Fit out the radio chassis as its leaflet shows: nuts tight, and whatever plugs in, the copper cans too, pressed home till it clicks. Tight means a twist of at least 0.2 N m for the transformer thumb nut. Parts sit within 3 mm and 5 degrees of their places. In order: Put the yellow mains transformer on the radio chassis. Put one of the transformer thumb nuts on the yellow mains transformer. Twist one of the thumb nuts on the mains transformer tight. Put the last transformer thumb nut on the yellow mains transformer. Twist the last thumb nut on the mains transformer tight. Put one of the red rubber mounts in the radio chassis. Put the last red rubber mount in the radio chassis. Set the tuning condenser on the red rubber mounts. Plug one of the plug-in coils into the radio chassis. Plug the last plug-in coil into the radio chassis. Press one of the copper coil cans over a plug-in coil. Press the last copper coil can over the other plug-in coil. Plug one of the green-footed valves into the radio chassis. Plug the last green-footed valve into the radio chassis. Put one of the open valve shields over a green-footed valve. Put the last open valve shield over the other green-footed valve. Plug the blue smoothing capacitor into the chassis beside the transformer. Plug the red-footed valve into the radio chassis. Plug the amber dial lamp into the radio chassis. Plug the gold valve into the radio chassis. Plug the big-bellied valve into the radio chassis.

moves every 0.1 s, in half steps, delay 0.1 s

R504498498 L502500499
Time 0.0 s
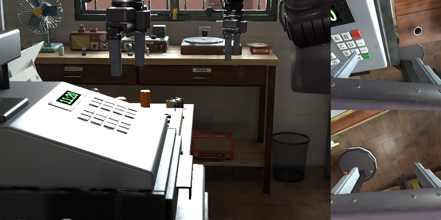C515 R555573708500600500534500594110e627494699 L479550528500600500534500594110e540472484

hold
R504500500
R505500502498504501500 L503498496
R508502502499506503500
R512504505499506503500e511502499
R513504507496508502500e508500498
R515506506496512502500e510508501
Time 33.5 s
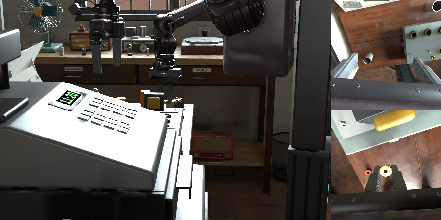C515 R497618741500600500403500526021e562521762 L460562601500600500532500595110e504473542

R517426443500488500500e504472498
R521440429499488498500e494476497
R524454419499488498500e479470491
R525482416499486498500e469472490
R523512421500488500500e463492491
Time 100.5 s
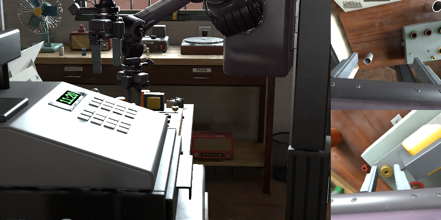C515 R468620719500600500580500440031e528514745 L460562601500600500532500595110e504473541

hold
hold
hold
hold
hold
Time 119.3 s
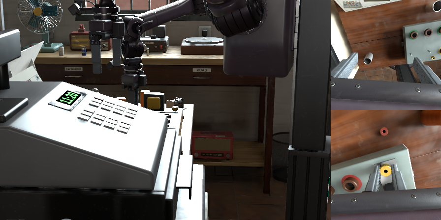C515 R468620719500600500536500593021e532527748 L460563601500600500532500595110e503473541

R504500503500524500500
hold
hold
R505500502502512499500
R505500502502524499500
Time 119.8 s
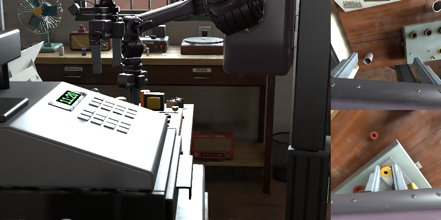C515 R468620719500600499560500580022e532528748 L460563601500600500532500595110e503473541

R504500503500528500500
R504500503500526500500
R504500503500516500500
hold
hold
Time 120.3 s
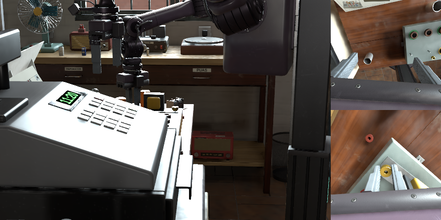C515 R468620719500600500576500565021e533529748 L460563601500600500532500595110e503473541

R503500501500500500514
R503500501500500500510
hold
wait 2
R504498498
R504494498500500500505 L499498498
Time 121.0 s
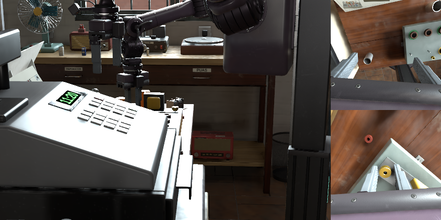C515 R468620720500600500576500565031e533529748 L460563601500600500533500595110e503473541

R500482500500496500500 L486498496
R494470501500492500500 L469500494
R488470502500482500500e486472492 L450500491e471510518
R482478505500470500500e481466486 L435498490e464516522
R479486507501466502500e481474486 L425500488
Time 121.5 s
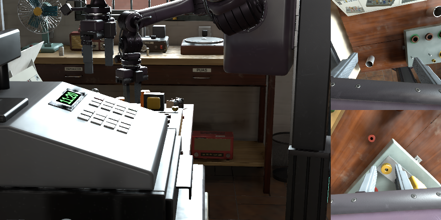C515 R467615720500600499571500570036e532526748 L453562600500600500533500595110e500473543

R478494505501464502500e479480482 L424498487
R479498507500464500500e473482476 L435498490
R478500510500466500500e473488476 L451498493e472510529
R477504508500466500500e476494477 L472496495e479510516
R479508507500466500500e475502479
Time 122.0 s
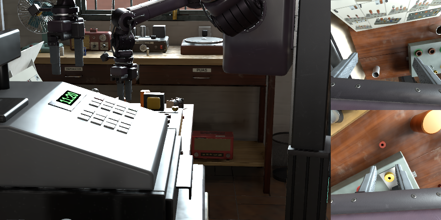C515 R460614722500600500543500590036e527519744 L433562597500600500533500595110e493475551

R482510505501466502500e478502480
R485516506501464502500
R489522504500464500500
R491524505500466500500
R493524504499466503500
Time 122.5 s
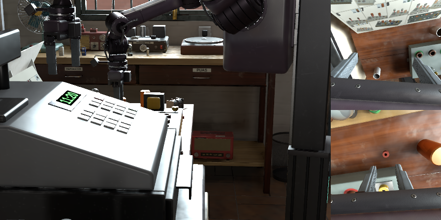C515 R454618723500600500510500599036e521520739 L432562597500600500533500595110e492475551

R496524502498466501500
R502526499500472500500
R503526501501478502500
R503516501501488502500
R503504501500496500500
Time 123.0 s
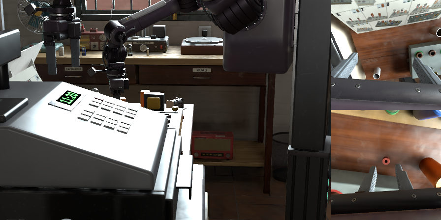C515 R453626724500600500482500598036e519523736 L432562597500600500533500595110e492475551

hold
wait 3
L504498503
L505498504
hold
hold
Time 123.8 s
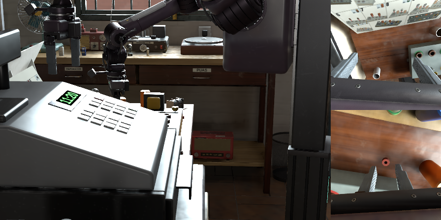C515 R453627724500600500480500598036e519523736 L432562597500600500533500595110e492475551

hold
R502514499 Le499512510
R502530499
R502536499
R500532500
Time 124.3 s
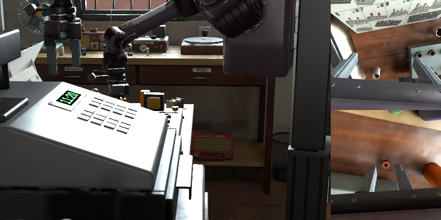C515 R452631724500600500480500598036e519527736 L432562597500600500532500595110e492476552

R504528500
R504518498
R502506499
hold
R504498500500500500470
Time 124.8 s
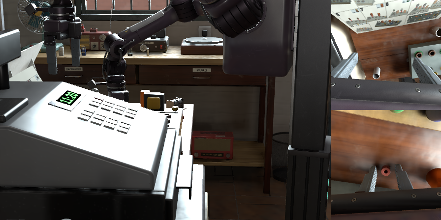C515 R452637724500600500480500598036e518530734 L432562597500600500532500595110e492476552

hold
hold
hold
hold
hold
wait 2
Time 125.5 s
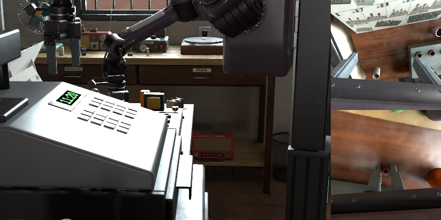C515 R452636724500600500480500598017e518530734 L432562597500600500532500595110e492476552

R503496501
R502480499
R503458496
R507438487500494500500
R512424475500488500500
R519420455500480500500e507448508
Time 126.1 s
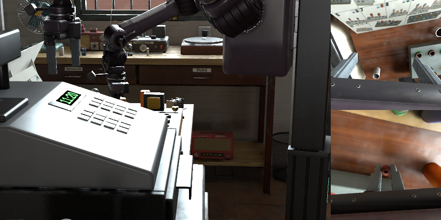C515 R453626722500600500477500597017e519526736 L432562597500600500533500595110e492476552

R526426435500474500500
R531442419500470500500
R534456408499470498500
R536470403499472498500
R538480402499472498500e481484474
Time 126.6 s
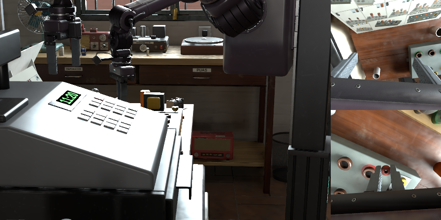C515 R460610701500600500453500588017e521514737 L433562597500600500532500595110e492476552

R537488400500470500500
R538494399500470500500
R538498399500472500500
R538500399498472501500
R538502399497470499500e468502447
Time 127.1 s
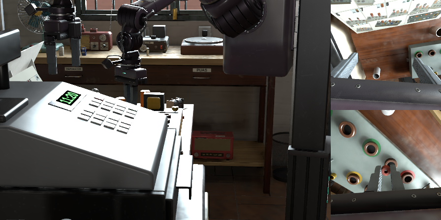C515 R471608673500600501430499571017e515512728 L432562597500600500532500595110e492476552

R538502399499470498500e467498436
R538502402500472500500
R538504402498472501500
R538504402498472501500
R538506402500472500500
